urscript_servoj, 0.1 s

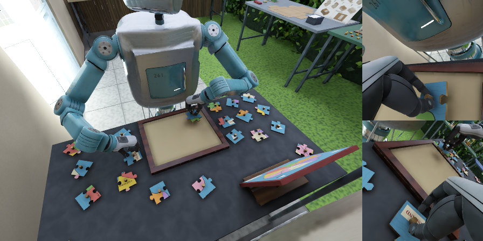R joints 39 48 -29 103 92 -92 -69, 418 -244 39, 0 0 -100, -23 97 0, 15, tips 15 26 124, 15 68 125, 6 44 74. L joints 51 34 -51 123 91 -94 -52, 308 85 79, 0 0 -100, 63 78 0, 2, tips 15 -33 125, 16 -56 126, 6 -44 68. Torso joints 257. Base. Camera 848 -146 677, -64 20 -75, 30 95 -1
servoj([0.6789, 0.8406, -0.4976, 1.7913, 1.5970, -1.6011, -1.2051]) # right
rq_move(215) # right
set_thumb([0.015, 0.026, 0.124]) # right
set_index([0.015, 0.068, 0.125]) # right
set_middle([0.006, 0.044, 0.074]) # right
servoj([0.8952, 0.5862, -0.8858, 2.1525, 1.5817, -1.6402, -0.9084]) # left
rq_move(251) # left
set_thumb([0.015, -0.033, 0.125]) # left
set_index([0.016, -0.056, 0.126]) # left
set_middle([0.006, -0.044, 0.068]) # left
set_torso([0.257])
set_base([0.000, 0.000, 0.0000])

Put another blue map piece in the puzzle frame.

set_index([0.015, 0.069, 0.125]) # right
set_middle([0.006, 0.044, 0.075]) # right
servoj([0.8892, 0.4927, -0.9908, 2.1762, 1.5465, -1.6728, -0.9524]) # left
rq_move(255) # left
set_thumb([0.015, -0.038, 0.123]) # left
set_index([0.017, -0.052, 0.125]) # left
set_middle([0.006, -0.044, 0.069]) # left
